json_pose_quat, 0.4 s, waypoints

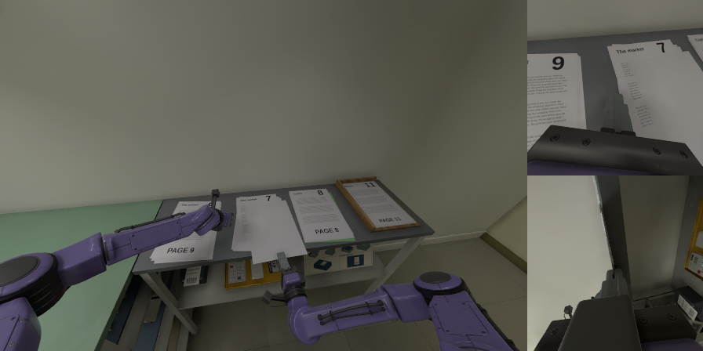R 472 -129 874, 99 7 -13, -13 -1 -99, 2. L 648 62 931, 64 -27 -72, -39 -92 0, 0. Base. Camera 137 -13 1509, 80 -12 -59, -15 -99 0
{"right": {"position": [0.472, -0.129, 0.874], "rotation": [0.483, -0.550, 0.510, -0.451], "gripper": 0.002}, "left": {"position": [0.648, 0.062, 0.931], "rotation": [0.075, 0.908, -0.184, 0.370], "gripper": 0.000}, "base": [0.000, 0.000, 0.000]}

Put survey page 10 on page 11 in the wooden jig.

{"right": {"position": [0.482, -0.131, 0.934], "rotation": [0.483, -0.549, 0.510, -0.452], "gripper": 0.000}, "left": {"position": [0.647, 0.062, 0.930]}, "base": [0.000, 0.000, -0.001]}
